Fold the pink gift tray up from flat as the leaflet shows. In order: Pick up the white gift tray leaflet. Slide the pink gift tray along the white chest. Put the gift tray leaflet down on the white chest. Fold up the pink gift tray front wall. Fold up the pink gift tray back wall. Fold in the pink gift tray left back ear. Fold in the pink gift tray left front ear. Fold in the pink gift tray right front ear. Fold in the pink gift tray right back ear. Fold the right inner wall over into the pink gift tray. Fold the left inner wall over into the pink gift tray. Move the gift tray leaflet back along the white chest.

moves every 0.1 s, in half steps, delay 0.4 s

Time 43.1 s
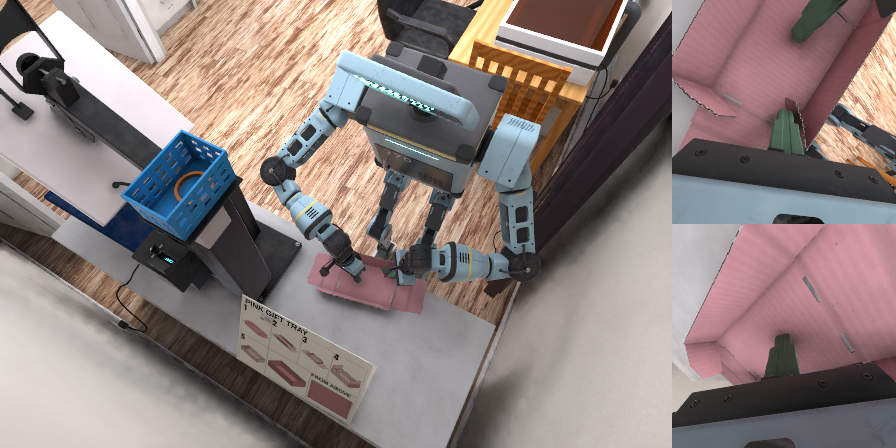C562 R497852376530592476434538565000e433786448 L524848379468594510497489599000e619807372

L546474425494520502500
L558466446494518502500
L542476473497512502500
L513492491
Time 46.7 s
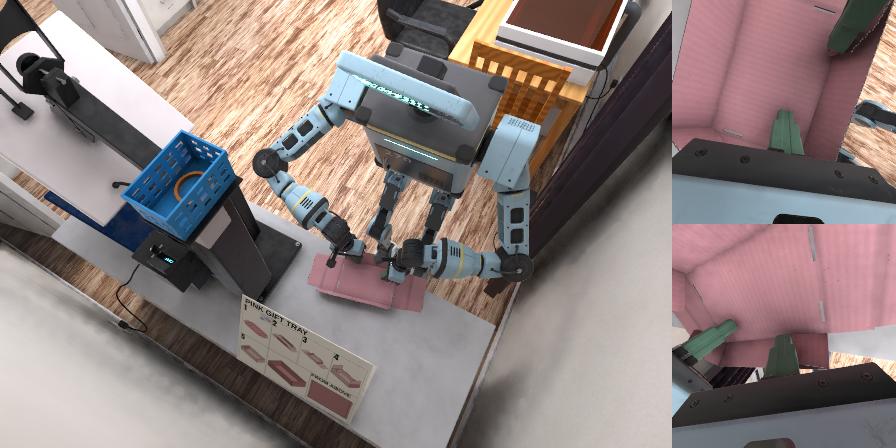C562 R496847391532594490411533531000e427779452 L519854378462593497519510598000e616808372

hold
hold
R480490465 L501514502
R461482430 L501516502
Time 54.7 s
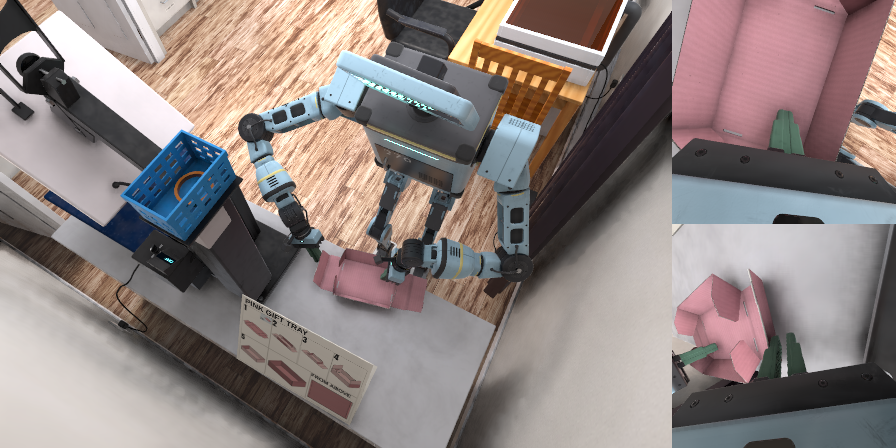C562 R464848394537582457417551525010e415771482 L519854378463593497519510598000e616808372

R533476488
R541480485
R542488484e505504471
R541494485500500500486
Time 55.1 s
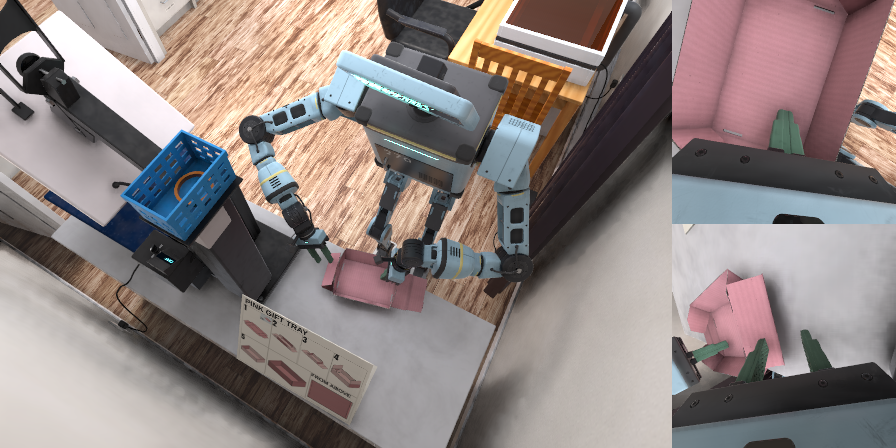C562 R469845392540580456419553524046e415772481 L519854378463593497519510598000e616808372

R539500487498500494500
R537502488496502486500 L498512501502500499523
R522508493498502489500 L497490495
L498464489502500499540
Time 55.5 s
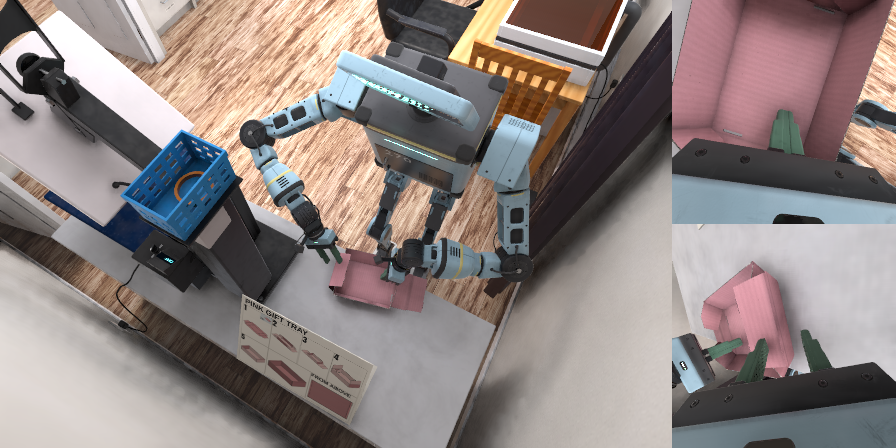C562 R478841389540580456419553524047e416773476 L519854378463593497519510598000e616808372

L499444484500500500526
L505446482501502494534
L514460481502504489500
L521474481504508483531
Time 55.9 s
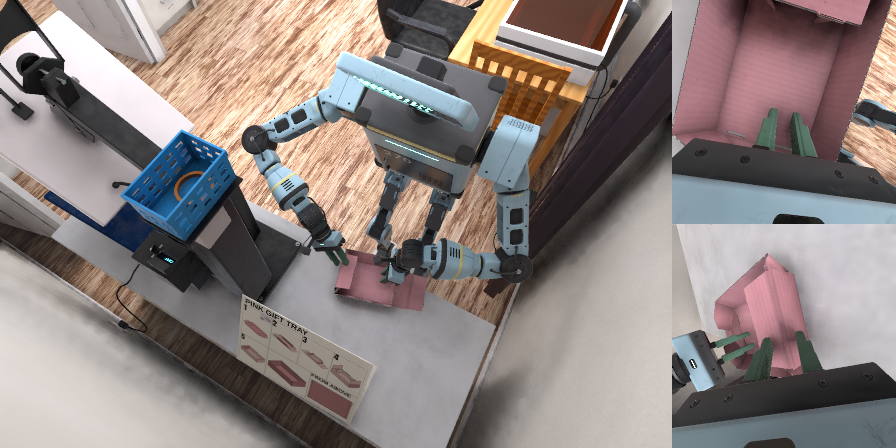C562 R484841387545577454423559523033e418776474 L519852377463593498519509598026e616808372

L527482480506508480500
L529484479506508480521
L536492479504508483500
L540504481503506486500
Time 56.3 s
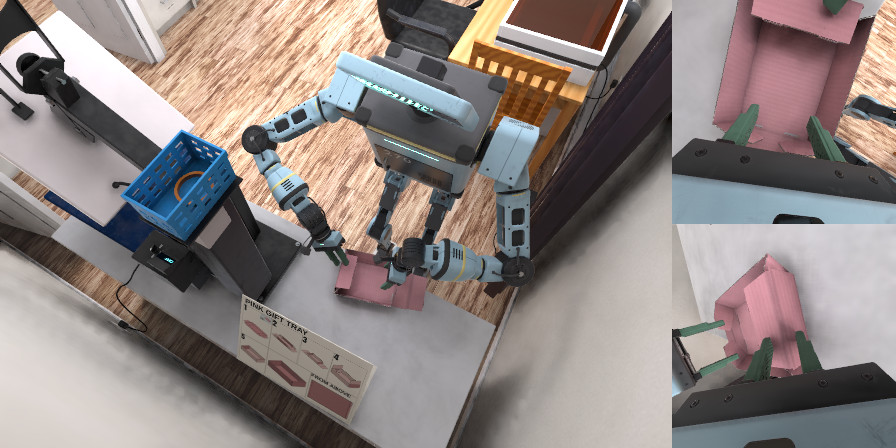C562 R484841387545577454423559523033e418776474 L520842373468595500521507597075e614804367

L526516488
L507522496501502497489
L497522502
L495520503500500500479
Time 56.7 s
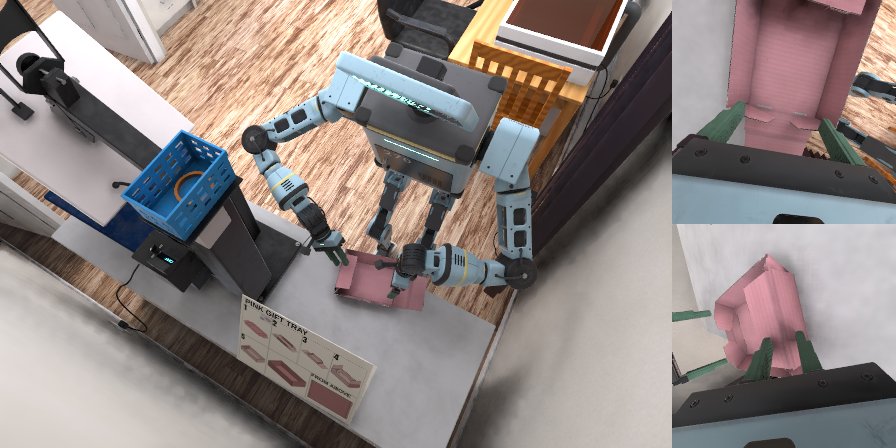C562 R484841387545577454423559523033e418776474 L526839369480598504527502596103e613799363

L497522502
L497520502
L498518501499500498482
hold
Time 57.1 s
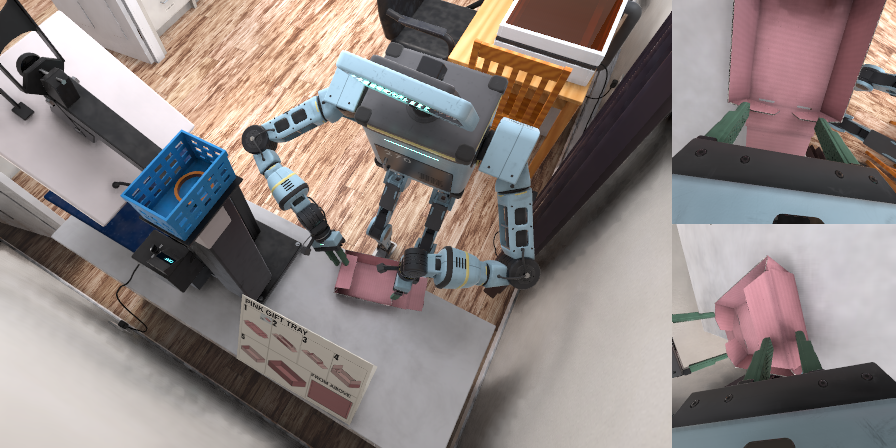C562 R484841387545577454423559523033e418776474 L529842368483598505529500596084e615798362

L500512500
hold
hold
hold
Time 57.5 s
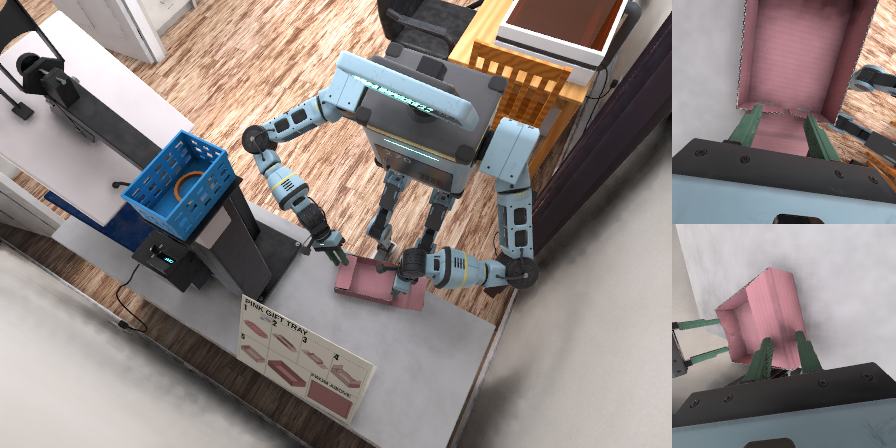C562 R484841388545577454423559523033e418776474 L529844368483599505529500596056e614799363

R506508498502500513494
R511516498503502527490
R509516499502504532500
R505514497502504532497
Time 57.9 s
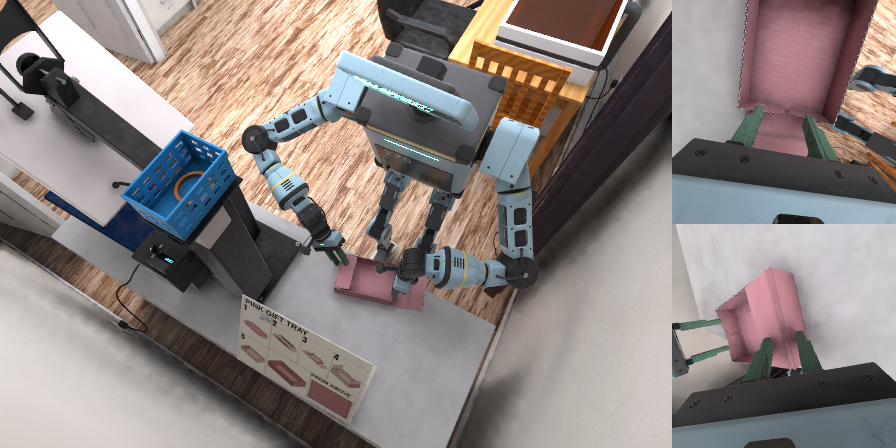C562 R484841388545577454423559523033e418776474 L529844368483598504529501596055e614799363

R506514498504502531500e518508457
R506514498506500532500
R504516499505500530500
R504516499504500528500
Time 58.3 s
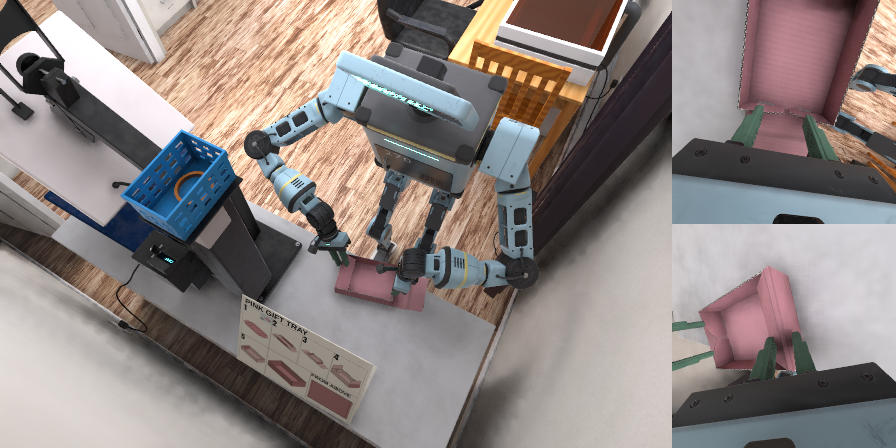C562 R485843388528585455413543526021e419778470 L529844368484599504528501596055e614799363

R504516499504500528500
R503514498504500528497
R502516499501500523508
R500520500496500517490
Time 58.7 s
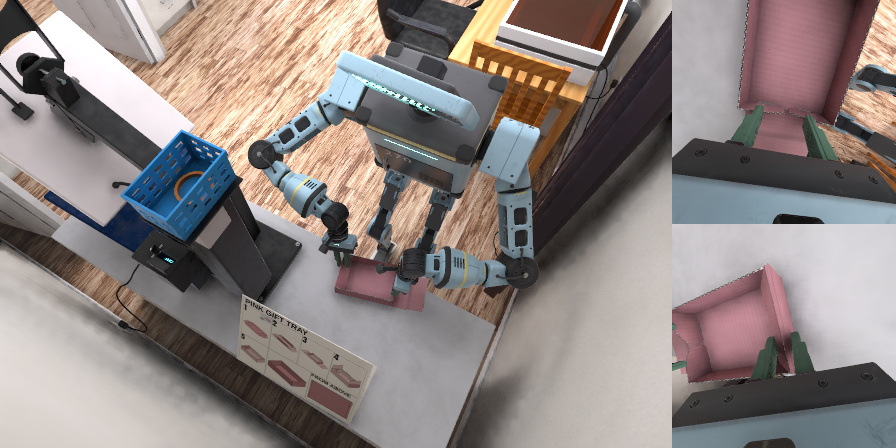C562 R485845388507590458406520528021e423780461 L529844368484599504528501596055e614799363

R497520502494500509490
R498512504494500502487
R499508503494500499500
R499506503498500501500
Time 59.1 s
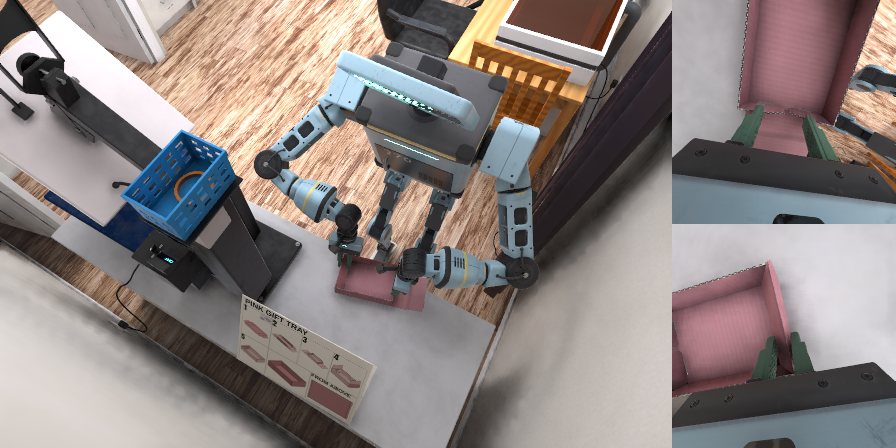C562 R485847388489590459404501528020e428782453 L529844368483599504528501596055e614799363

hold
L496504505503498501500
R503506501500500500497 L484486505504494499500
L468466506506488501490
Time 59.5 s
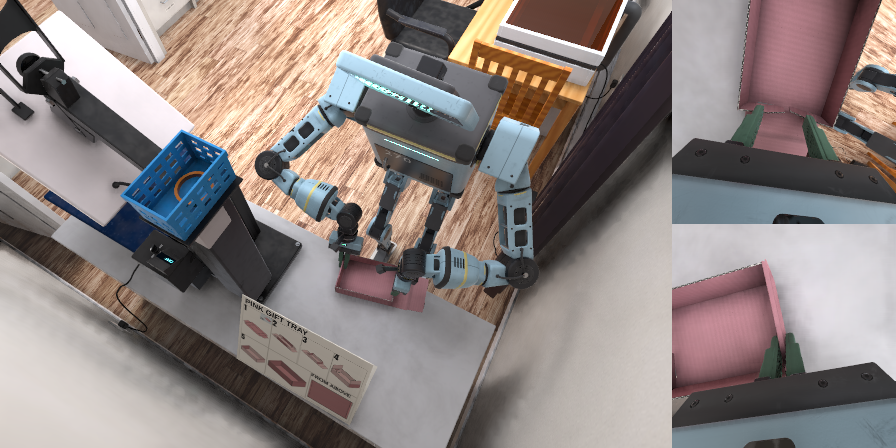C562 R484849388487588455404500528007e428784454 L529844367484599504528501596056e615799363

L459466503507478503500
R500506500502500499508 L458482498508470502484
L459492496508466502500
L458494494508466505494
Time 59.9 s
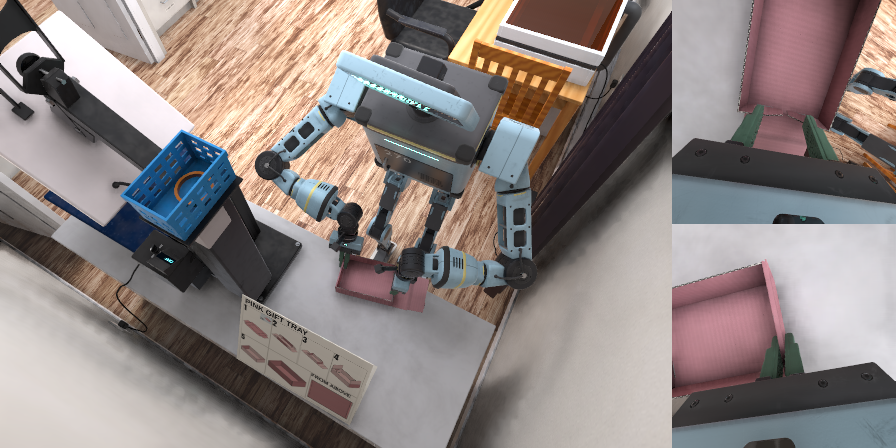C562 R484849388486588455404500528005e428784454 L527841368483598505525499597056e613799363

L456494495508466505500
L457494497508466505493
L459492496508466505500
L459494496508466505494
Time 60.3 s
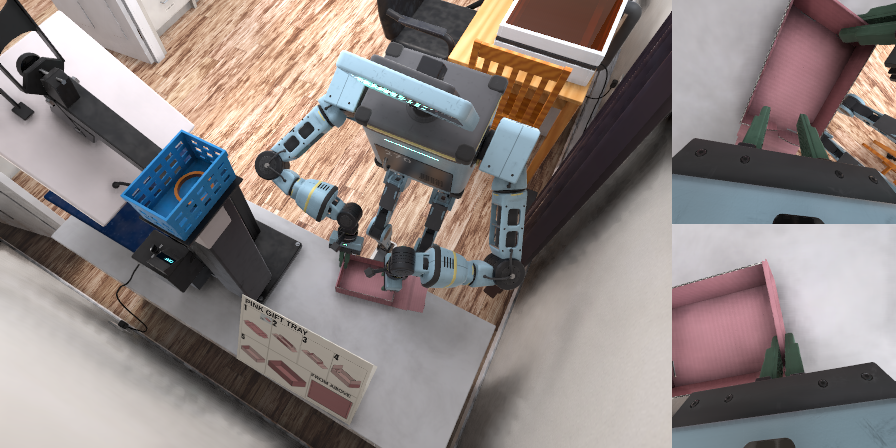C562 R484849388487588455404500528006e428784454 L517837368480598506503494600033e605800363

L457496497508466502500
L456496498508466502494
L452500503509466503500e459514522
L449506509509466503496
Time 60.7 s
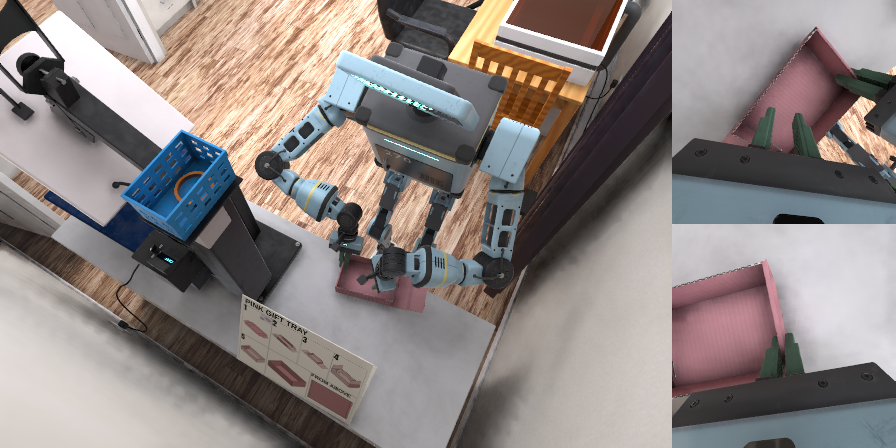C562 R484849388487588455404500528006e428784454 L508836367476597506477488597020e597802365

L449508514509466503500
L448508512509466503500
L448510512509466503500
L448510512508466505491
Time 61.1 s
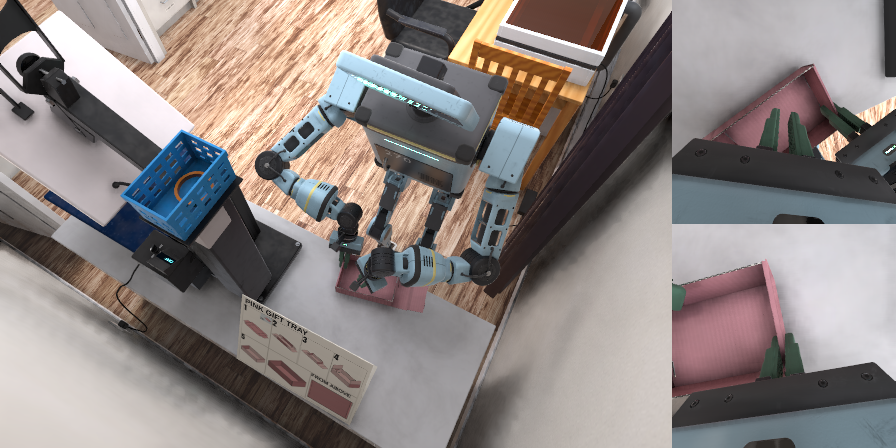C562 R484849388487588455404500528006e428784454 L498835368472596506454481587009e589804369

L451518513508470505500
L457526511507476503500
L474526505506486501500
L491522501
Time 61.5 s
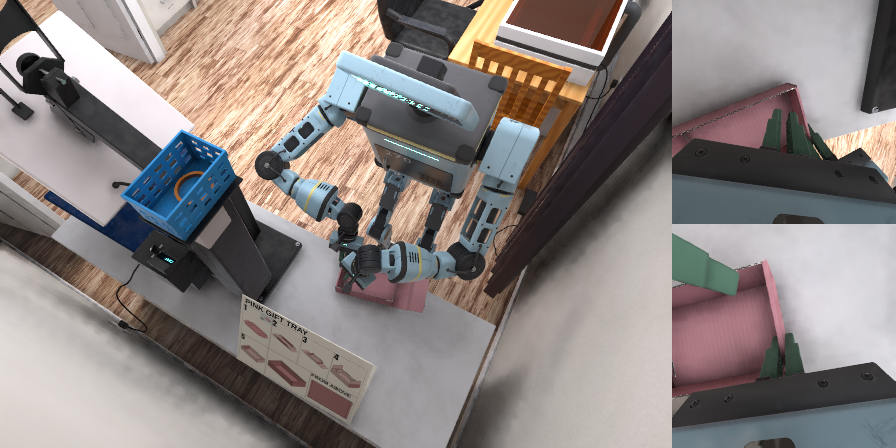C562 R484849388487588455404500528006e428784454 L487837371468595505434474570002e579806374

hold
R500504500 L502514499
L502514499499500498500
hold
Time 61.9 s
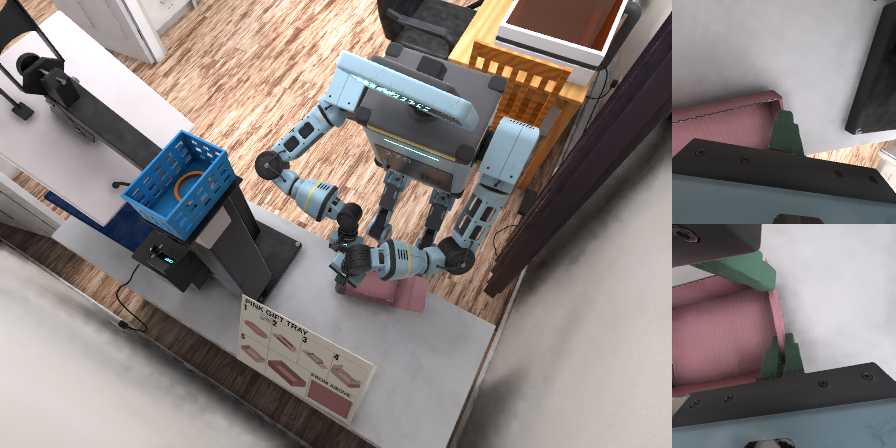C562 R484849388487588455404500528006e428784454 L479841373466594505425470559000e573807379

hold
R500506500 L502518499
R500508500 L500522500
L500528500
L500530500
L500532500
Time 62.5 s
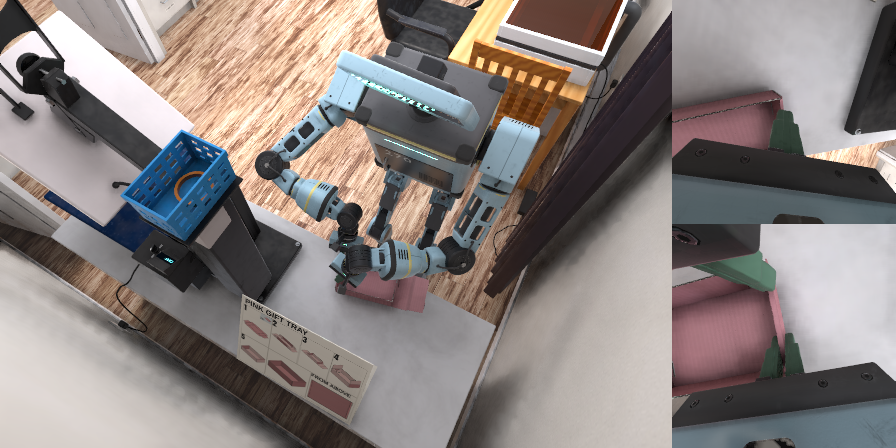C562 R484849388487588455404500528006e428784454 L479842373466594504425470558000e573807379

hold
L502532499
R500504500501500502500
hold
